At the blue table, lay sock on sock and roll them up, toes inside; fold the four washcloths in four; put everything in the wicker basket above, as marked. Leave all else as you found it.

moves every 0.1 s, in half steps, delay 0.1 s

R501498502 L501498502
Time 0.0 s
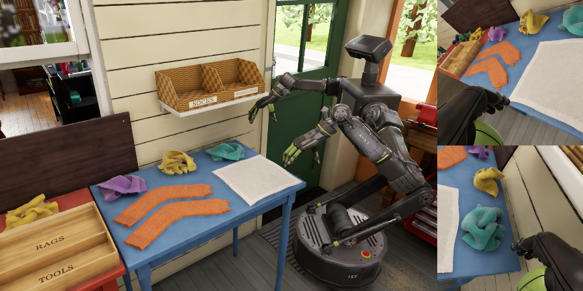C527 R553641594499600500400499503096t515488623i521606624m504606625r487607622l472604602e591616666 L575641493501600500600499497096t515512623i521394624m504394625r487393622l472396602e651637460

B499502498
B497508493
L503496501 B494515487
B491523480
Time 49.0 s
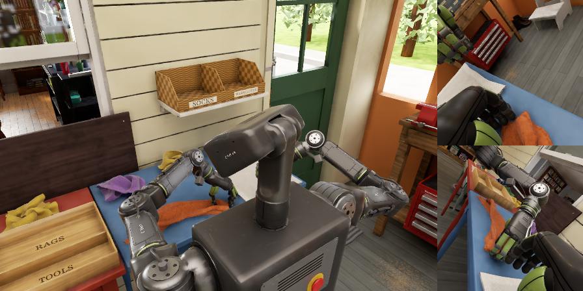C527 R545656486466594497407466490048t515515625i521578626m504579625r488579621l473581609e630646442 L503678480500600500400500490042t515482624i521425625m504425626r488424622l472422609e443633415

L498504497
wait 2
Lt500496501i500505500m500505500r500505500l500504500
Lt500496500
Lt500495500i500505500m500506500r500505500l500504500
Lt500494500i500505500m500506500r500505500l500504500
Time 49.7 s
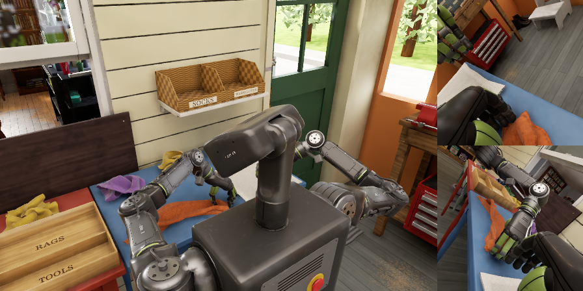C527 R545656486466594497407466490048t515515625i521578626m504579625r488579621l473581609e630646442 L502678479500600500400500490036t515480625i521429625m504429626r488429622l472425609e443633414

R499498498 Li500505500m500506500r500505500l500505500
Lt500494500i500505500m500506500r500506500l500505500
Lt500493500i500505500m500506500r500506500l500505500
Lt501493500i500505500m500506500r500506500l500505500
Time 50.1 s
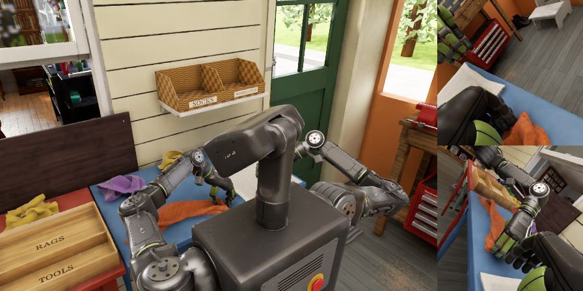C527 R545656486466594497407466490048t515515625i521578626m504579625r488579621l473581609e630646442 L502678479500600500400500490028t514477625i521434625m504436626r488434622l472430609e443633414

Lt501492499i500505500m500506499r500506500l500506500
Lt501492499i500505500m500506499r500506500l501506500
Lt501493499i500505500m500505500r500506500l501506500
Lt500494500i500506500m500505500r500506500l500506500
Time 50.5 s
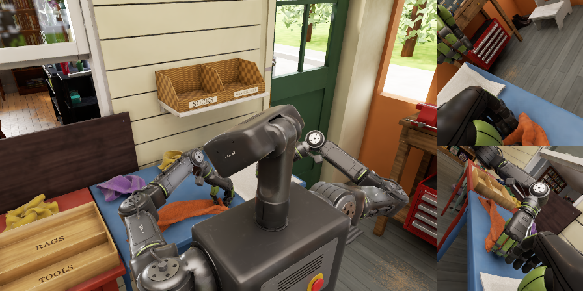C527 R545656486466594497407466490048t515515625i521578626m504579625r488579621l473581609e630646442 L502678480500600500400500490015t515471625i521441626m504443625r488442622l472438610e443633414

Lt500494500i500506500m500505500r500506500l500506500
Lt500494500i500506500m500505500r500506499l500506500
Lt501498499i500507499m500505500r500505499l500506500
Lt501495499i500505499m500501500l500506500
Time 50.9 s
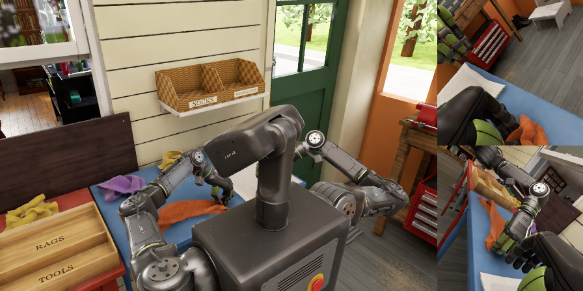C527 R545656486466594497407466490048t515515625i521578626m504579625r488579621l473581609e630646442 L502678479500600500400500490006t514468625i521446626m504449626r488450622l472445610e443633414

Lt502482495i499509497m500504498
L499504498t503471490i499513494m500506496
Lt505464485i498518492m501509495
hold
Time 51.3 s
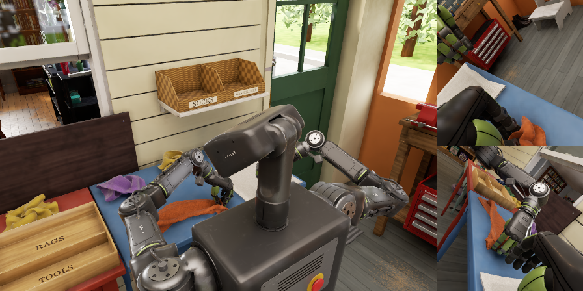C527 R545656486466594497407466490048t515515625i521578626m504579625r488579621l473581609e630646442 L502678480500600500400500490002t514466625i521449626m504450626r488453621l472451610e443633415

Lm501510495
Lt504465484i497519491m500511494
hold
hold
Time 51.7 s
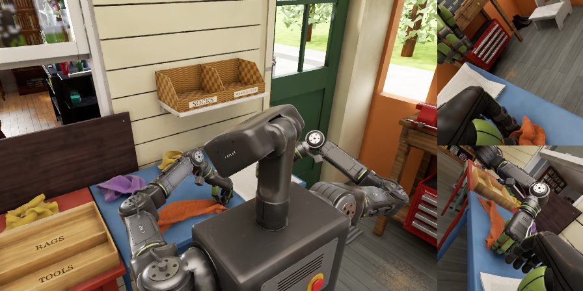C527 R545656486466594497407466490048t515515625i521578626m504579625r488579621l473581609e630646442 L502678480500600500400500490001t514465625i521449626m506449626r488453621l472451610e443633415

Li498520491
hold
hold
hold
L500506496
hold
hold
L501504497
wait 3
L498500497
L498494497500500496500e493490497
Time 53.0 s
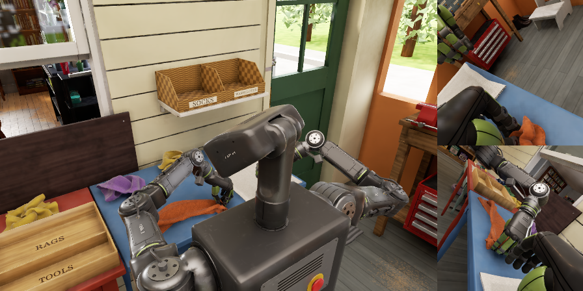C527 R545656486466594497407466490048t515515625i521578626m504579625r488579621l473581609e630646442 L502678480500600500400500490001t515465625i522449626m506449626r488453621l472451610e443633415

L495486496500500493500e488486496
L492476495501500490500m499512494e487492494
L491472496501500487500e484490494
L488470496502500485500e480488491
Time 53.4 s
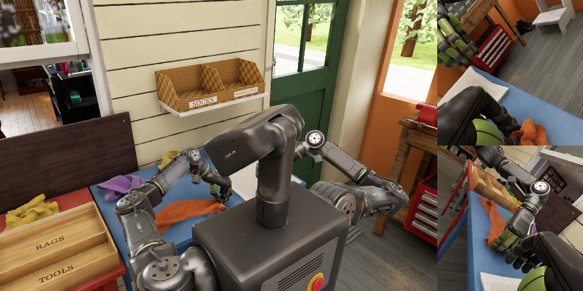C527 R545656486466594497407466490048t515515625i521578626m504579625r488579621l473581609e630645442 L502675479506600500401506490001t515465625i522449626m505448627r488453621l472451610e441631414

L483472496502500485500e479492490
L481472496503500482500
L476476496502500480500
L473478496502500480500
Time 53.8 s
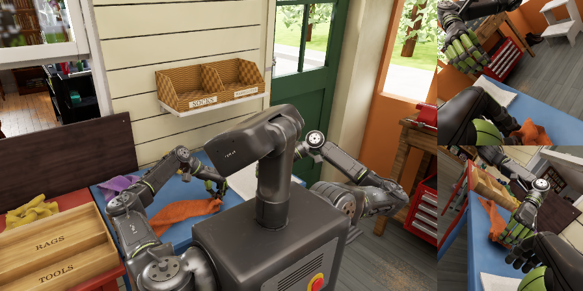C527 R545656486466594496407466490048t515515625i521578626m504579625r488579621l473581609e630645442 L498668479521598502403521490001t514464625i522449626m505448627r488453621l472451610e435631411

L471482495502500480500
L471488495502500480500
L472492497503500482500
L473494496502500485500
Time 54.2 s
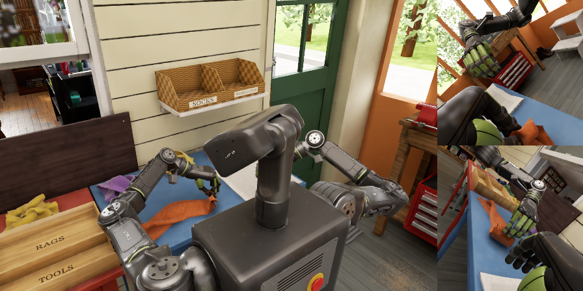C527 R545656486466594497407466490048t515515625i521578626m504579625r488579621l473581609e630645442 L493666479533594503406533490001t514464625i522449626m505448627r488453621l472451610e432634408

L481494496501500490500
L488498496500500493500
L493498497
hold
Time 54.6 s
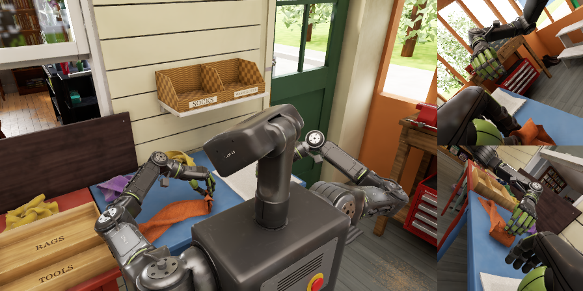C527 R545656486466594497407466490048t515515625i521578626m504579625r488579621l473581609e630646442 L489665479541591504409541490001t514464625i522449626m505448627r488453621l472451610e430637406

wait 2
L493498497501500497500
L488498496501500494500
L479502497502500492500
L472504497501500487500
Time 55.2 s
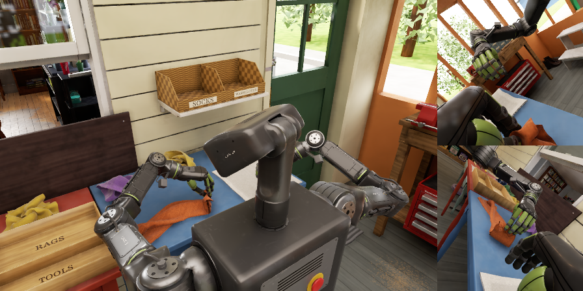C527 R545656486466594497407466490048t515515625i521578626m504579625r488579621l473581609e630646442 L488665478543590504410543491001t514464625i522449626m505448627r488453621l472451610e429638405

L471508495500500486500
L472510494501500487500
L475512495502500489500
L476514496502500492500
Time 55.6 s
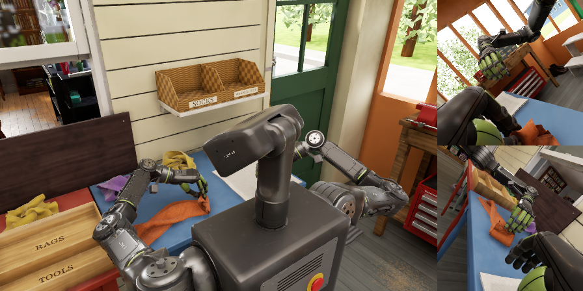C527 R545656486466594497407466490048t515515625i521578626m504579625r488579621l473581609e630646442 L483667478551586505414551491001t514464625i522449626m505448627r488453621l472451610e429641403

L479518497500500493500
L482520497500500493500
L486516497
L491510496501500497500
